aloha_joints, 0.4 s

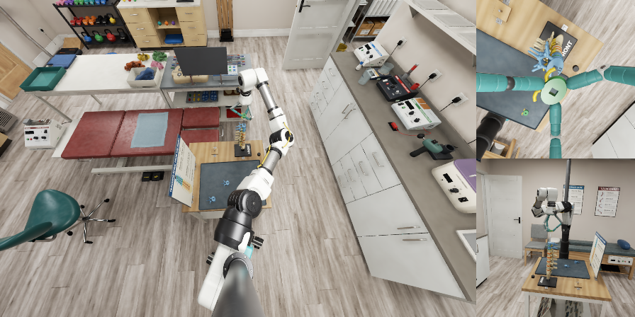R joints -55 73 90 70 -112 116 -67, 219 -781 1219, 1 0 -100, -91 -41 -1, 29, tips 0 -21 167, 18 10 167, -18 10 167. Torso joints 524. Base. Head -69 61. Camera -5 -76 2030, 17 -44 -88, -94 -35 0
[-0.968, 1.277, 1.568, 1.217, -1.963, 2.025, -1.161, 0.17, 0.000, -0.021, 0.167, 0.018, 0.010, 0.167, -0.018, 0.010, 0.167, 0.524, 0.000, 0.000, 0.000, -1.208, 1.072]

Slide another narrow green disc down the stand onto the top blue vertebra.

[-0.959, 1.244, 1.503, 1.223, -1.930, 1.958, -1.168, 0.08, 0.000, -0.019, 0.166, 0.016, 0.009, 0.166, -0.015, 0.010, 0.166, 0.524, 0.000, 0.000, 0.000, -1.209, 1.072]
